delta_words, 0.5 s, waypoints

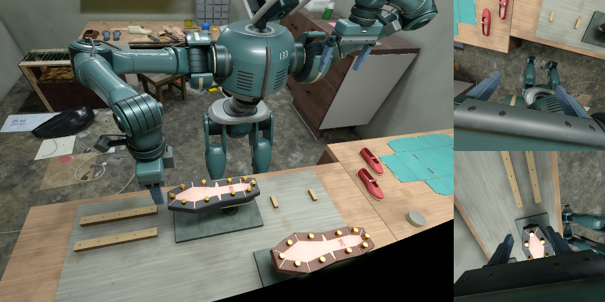R -131 443 287, 0 100 -1, -21 1 98, 67. L 357 280 624, 0 100 0, -98 0 -22, 110. Base. Camera 1541, 5 73 68, 100 -7 0

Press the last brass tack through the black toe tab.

R left 48 up 26 near 9 tipaway 0 open 3 L right 0 B500500500
